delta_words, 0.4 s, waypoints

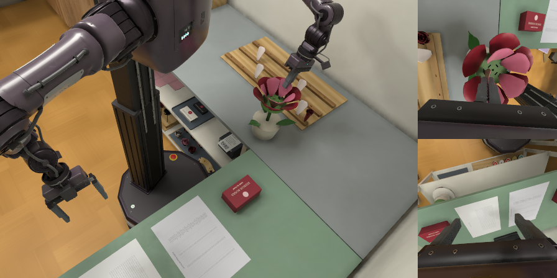R -293 863 366, 36 91 -22, 82 -19 54, 110. L 366 812 867, -29 93 -23, -77 -36 -52, 2. Base. Camera 1822, 6 81 59, 100 -8 0

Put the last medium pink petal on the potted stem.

R away 1 tipaway 0 L down 14 tipleft 1 close 1 B500500499
